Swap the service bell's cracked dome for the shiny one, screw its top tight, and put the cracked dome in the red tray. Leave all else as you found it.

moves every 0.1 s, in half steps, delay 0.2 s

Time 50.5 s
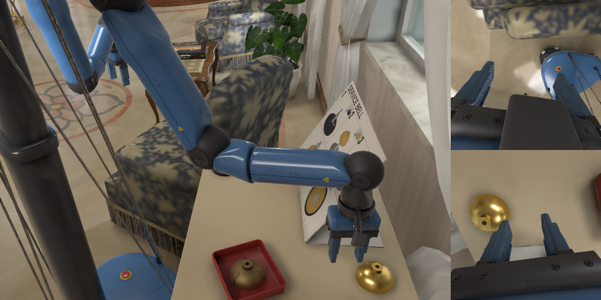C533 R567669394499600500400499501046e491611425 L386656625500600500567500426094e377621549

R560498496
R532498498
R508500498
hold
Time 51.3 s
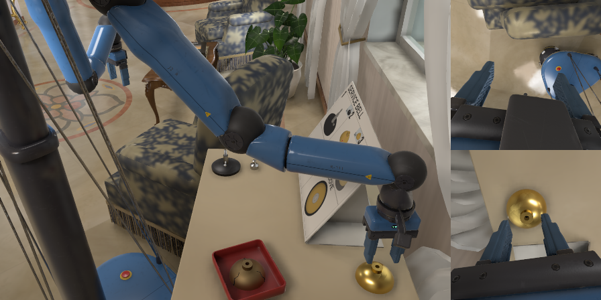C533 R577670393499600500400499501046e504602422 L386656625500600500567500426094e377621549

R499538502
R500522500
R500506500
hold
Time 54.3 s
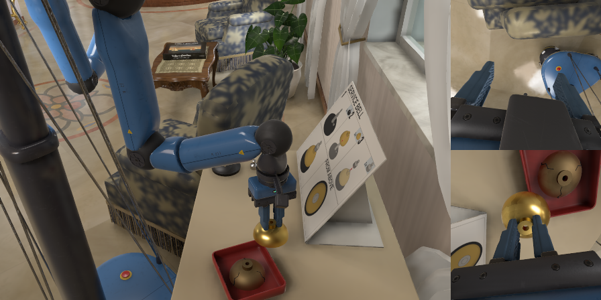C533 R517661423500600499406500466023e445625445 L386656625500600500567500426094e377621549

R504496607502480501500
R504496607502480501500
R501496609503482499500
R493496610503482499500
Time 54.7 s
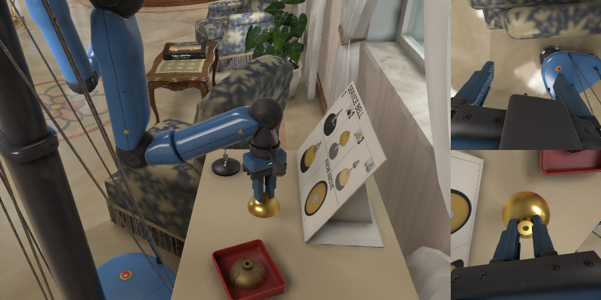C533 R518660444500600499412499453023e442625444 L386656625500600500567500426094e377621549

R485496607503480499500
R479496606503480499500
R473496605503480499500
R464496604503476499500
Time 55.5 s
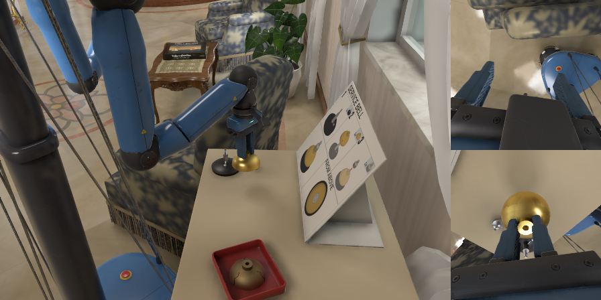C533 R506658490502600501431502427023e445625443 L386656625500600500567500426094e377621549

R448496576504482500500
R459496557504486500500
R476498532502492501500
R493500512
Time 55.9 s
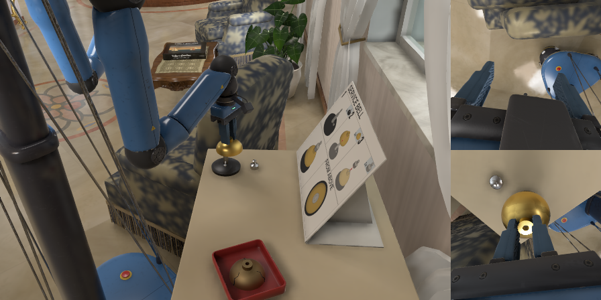C533 R494657506503600503442504418023e447625445 L386656625500600500567500426094e377621549

hold
hold
R500520500496498502500
R498540499495498504500
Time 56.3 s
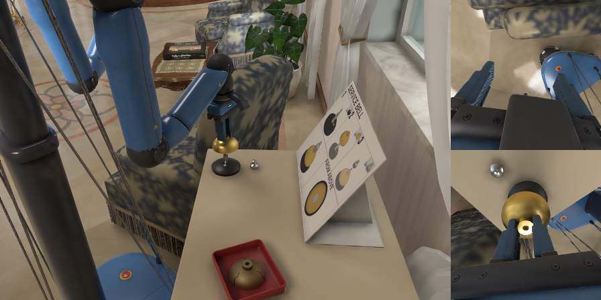C533 R494658508502600503443503418023e448625445 L386656625500600500567500426094e377621549

R498544499496500502500
R500538500
R500532500
R498526499
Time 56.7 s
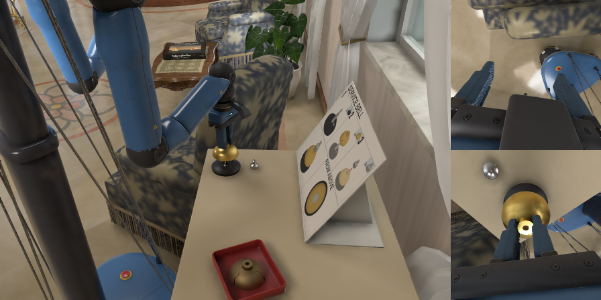C533 R493667508500600500444500417023e447625445 L386656625500600500567500426094e377621549

R498524499
R500522500
R500512500
hold
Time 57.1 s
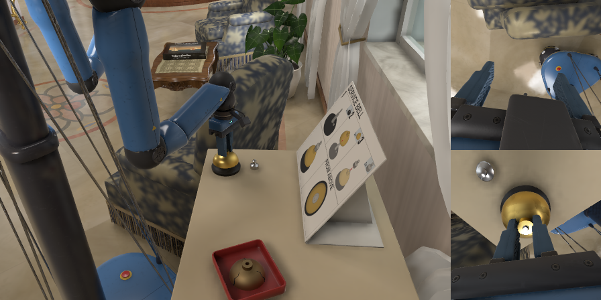C533 R493673508500600500444500417023e447625444 L386656625500600500567500426094e377621549

hold
R500502500500500500523
hold
hold
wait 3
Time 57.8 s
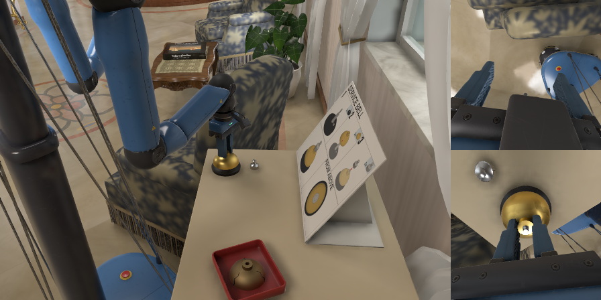C533 R493673508500600500444500417025e447625444 L386656625500600500567500426094e377621549

hold
hold
R503486499
R507464500
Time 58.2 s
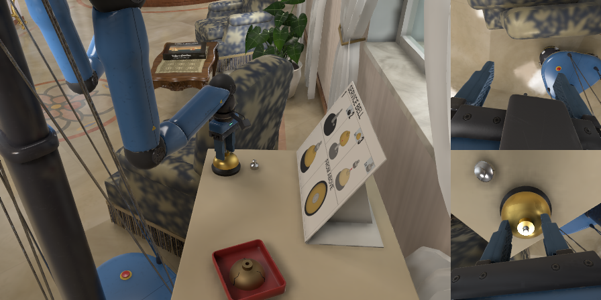C533 R493673508500600500444500417046e447625444 L386656625500600500567500426094e377621549

R531460499
R568474498
R593494496
R595514496
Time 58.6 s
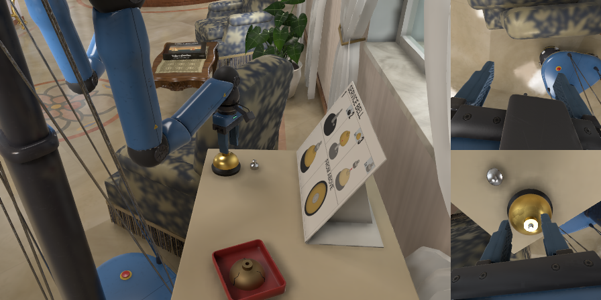C533 R504666507500600500444500417046e450625448 L386656625500600500567500426094e377621549

R574534497
R536546498
R507540500
hold
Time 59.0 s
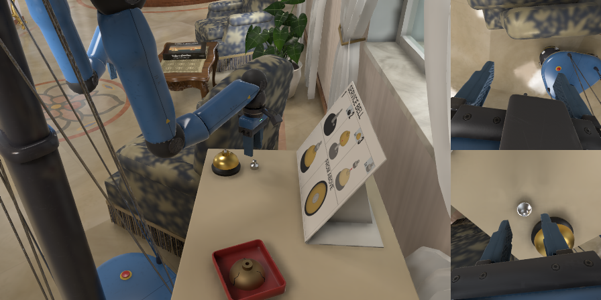C533 R517673507499600500444500417046e458624454 L386656625500600500567500426094e377621549

R498504499
hold
hold
R500520500
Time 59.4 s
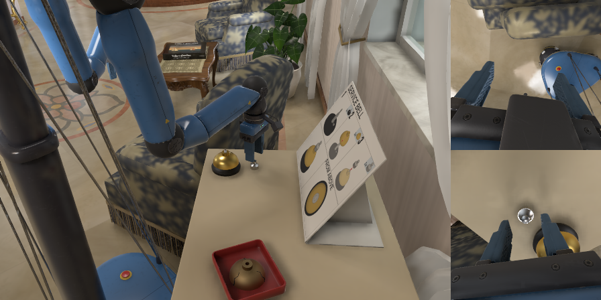C533 R516675507500600500444500417046e457624453 L386656625500600500567500426094e377621549

R500540500
R498546499
R500542500
R500526500
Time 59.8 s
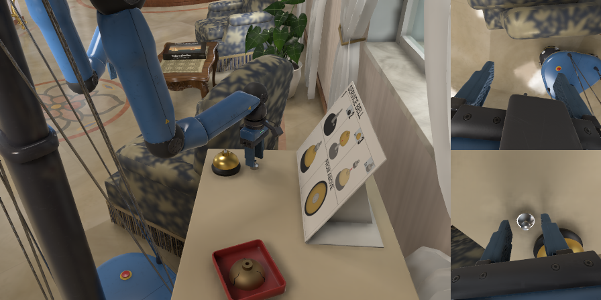C533 R516683507500600500444500417046e457624453 L386656625500600500567500426094e377621549

R500508500
hold
R500498500500500500460
R500498500500500500460
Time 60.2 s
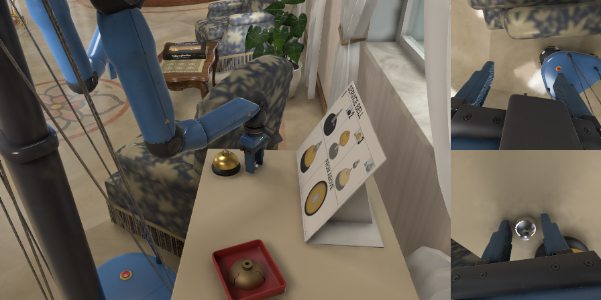C533 R516686507500600500444500417046e457624453 L386656625500600500567500426094e377621549

R500500500500500500460
hold
R500500500500500500461
hold
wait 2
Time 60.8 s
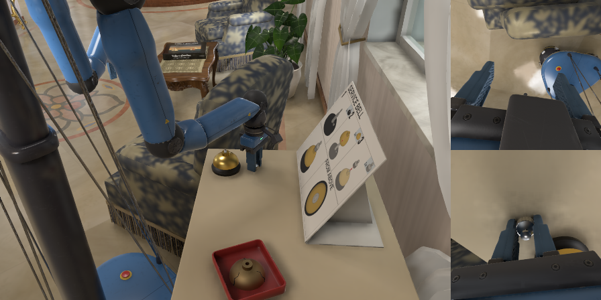C533 R516686507500600500444500417025e457624453 L386656625500600500567500426094e377621549

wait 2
R500478500
R500456500
R498434499
R493420500
R469428501
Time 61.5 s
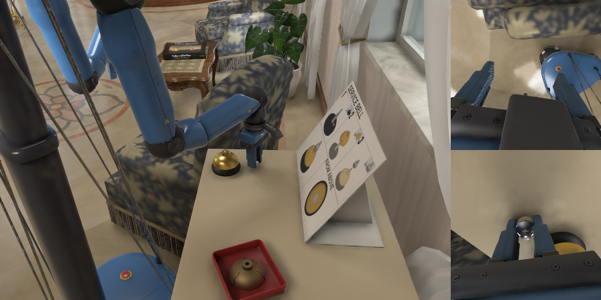C533 R516677507500600500444500417025e457624453 L386656625500600500567500426094e377621549

R443446502
R424472504
R415492503
R427500501
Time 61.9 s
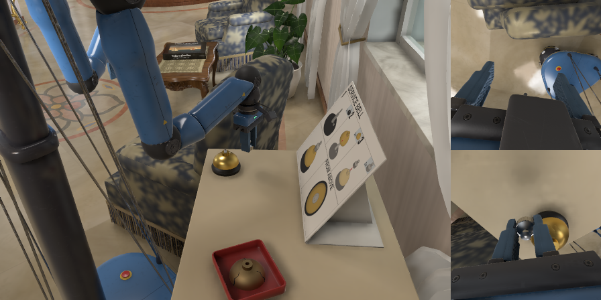C533 R508665507501600500444500417025e452625450 L386656625500600500567500426094e377621549

R448500502
R474500501
R493502500
hold
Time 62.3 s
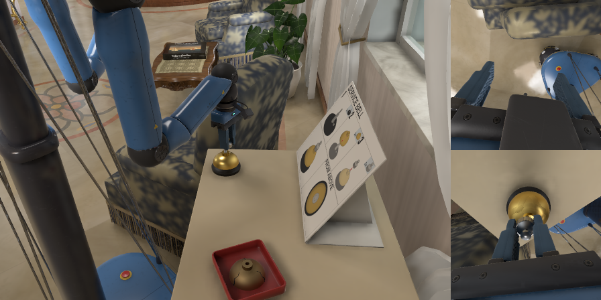C533 R493665508500600500444500417025e447625445 L386656625500600500567500426094e377621549

hold
R498506499
R498514499
R500516500
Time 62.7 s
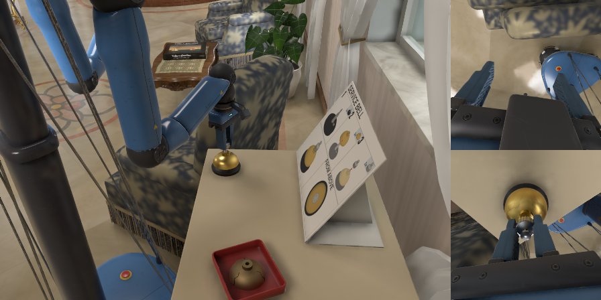C533 R493665508500600500444500417025e447625445 L386656625500600500567500426094e377621549

R501512498
R501510498
R500510500
hold
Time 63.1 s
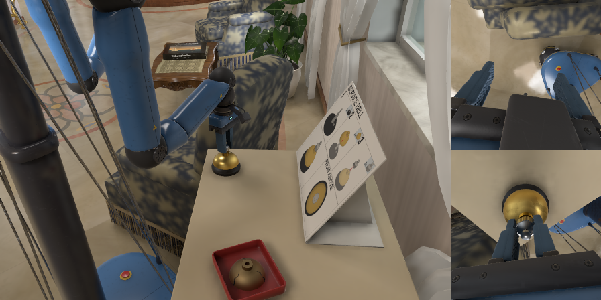C533 R493669508500600500444500417025e447625444 L386656625500600500567500426094e377621549

hold
hold
R500504500500546500500
R500506500500590500500
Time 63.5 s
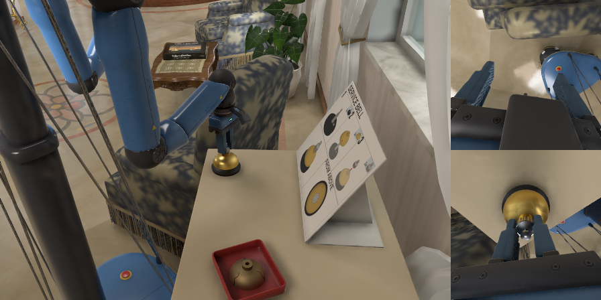C533 R493669508500600500444500417025e447625444 L386656625500600500567500426094e377621549

R500506500500604500500
R500506500500606500500
R500506500500606500500
R500506500500606500500
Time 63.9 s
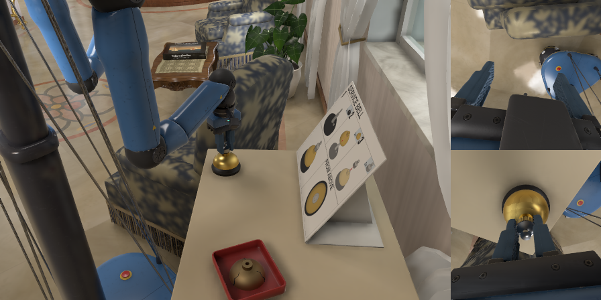C533 R493669508500600500405500468025e447625444 L386656625500600500567500426094e377621549

R500506500500606500500
R500506500500606500500
R500506500500606500500
R500506500500606500500
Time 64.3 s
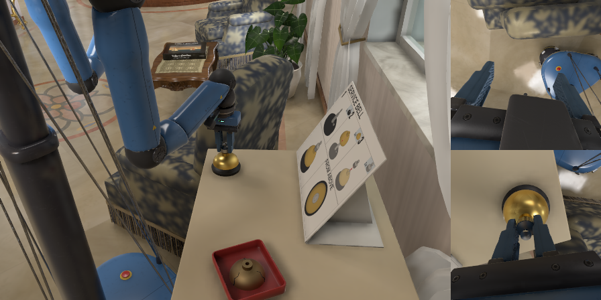C533 R493669508500600500411500546025e447625444 L386656625500600500567500426094e377621549

R500506500500606500500
R500506500500606500500
R500506500500606500500
R500506500500606500500
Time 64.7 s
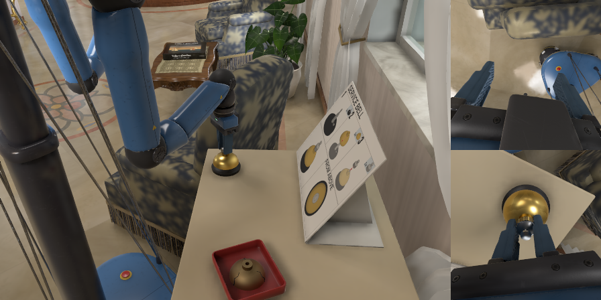C533 R493669508500600500472500596025e447625444 L386656625500600500567500426094e377621549

R500506500500606500500
R500506500500606500500
R500506500500606500500
R500504500500606500500
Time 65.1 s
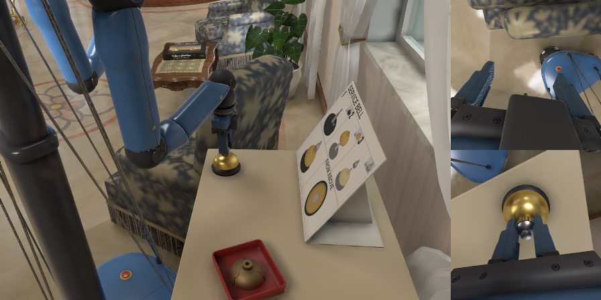C533 R493669508500600500559500581025e447625444 L386656625500600500567500426094e377621549

R500504500500606500500
R500502500500606500500
R500502500500606500500
R500500500500598500512
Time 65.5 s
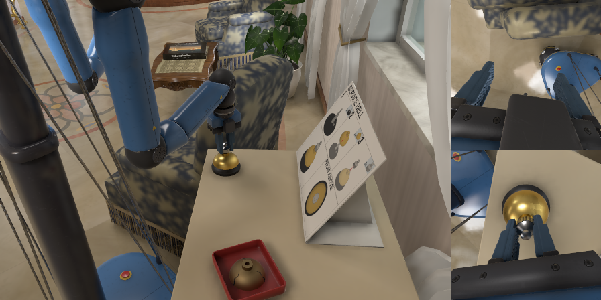C533 R493669508500600500597500523025e447625444 L386656625500600500567500426094e377621549

R500500500500560500500
R500500500500520500500
hold
R500500500500494500500
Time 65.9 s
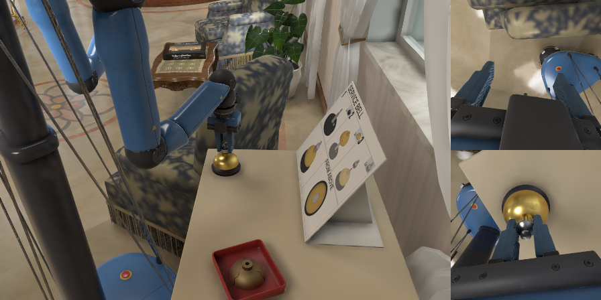C533 R493669508500600500594500466037e447625444 L386656625500600500567500426094e377621549

R500500500500456500500
R500500500500416500500
R498498499500402500500
R498498499500400500500
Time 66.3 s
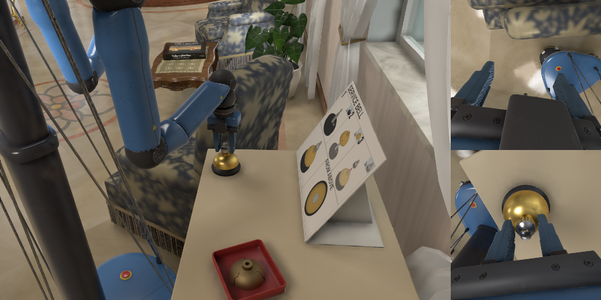C533 R493669508500600500599500489037e447625444 L386656625500600500567500426094e377621549

R500500500500398500500
R500500500500398500500
R500500500500400500500
R500500500500400500500
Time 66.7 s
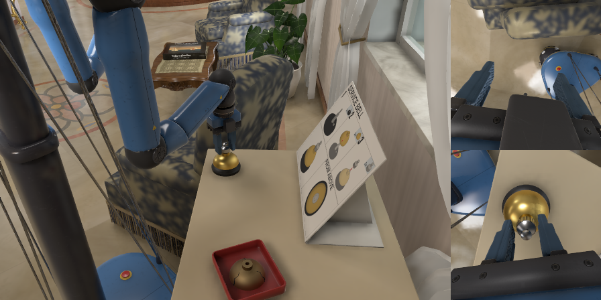C533 R493669508500600500578500563037e447625444 L386656625500600500567500426094e377621549

R500500500500398500500
R501498498500398500500
R501498498500400500500
R500500500500400500500
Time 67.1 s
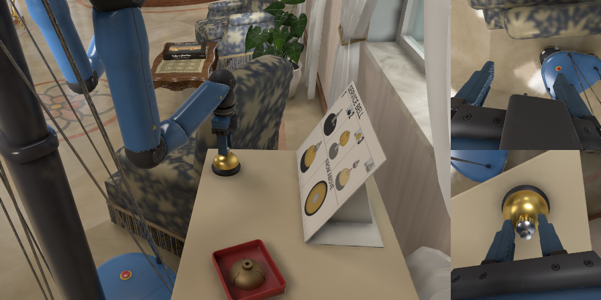C533 R493669508500600500511500599037e447625444 L386656625500600500567500426094e377621549

R500500500500398500500
R500500500500398500500
R500500500500398500500
R500500500500400500500
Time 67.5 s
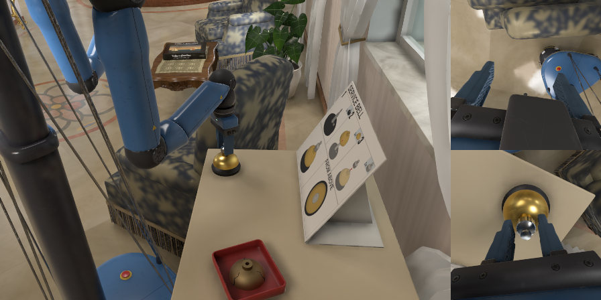C533 R493669508500600500438500578037e447625444 L386656625500600500567500426094e377621549

R500498500500400500500
R498498499500398500500
R500500500500398500500
R500500500498398499500
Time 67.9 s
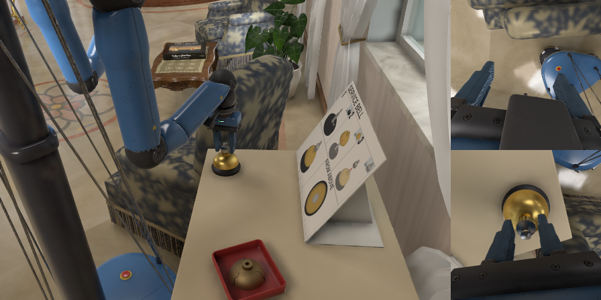C533 R493669508500600500401500511037e447625444 L386656625500600500567500426094e377621549

R500500500500400500500
R500500500500400500500
R500498500500398500500
R498498499500398500500
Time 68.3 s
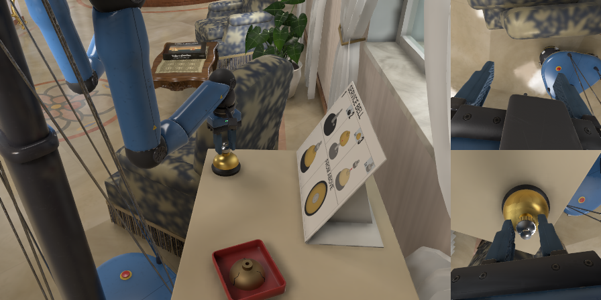C533 R493669508500600500422500438037e447625444 L386656625500600500567500426094e377621549

R500500500500398500500
R500500500500400500500
R500500500500400500500
R500500500500406500500
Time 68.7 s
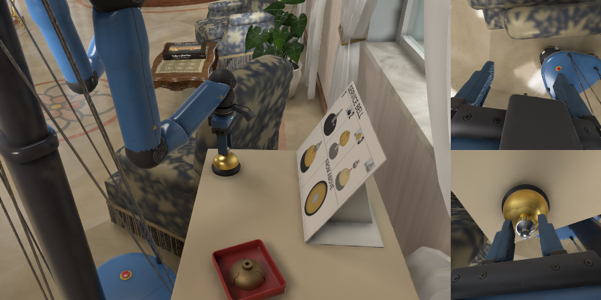C533 R493669508500600500489499401037e447625445 L386656625500600500567500426094e377621549

R500500500500442500500
R500498500502480501500
hold
R499500497
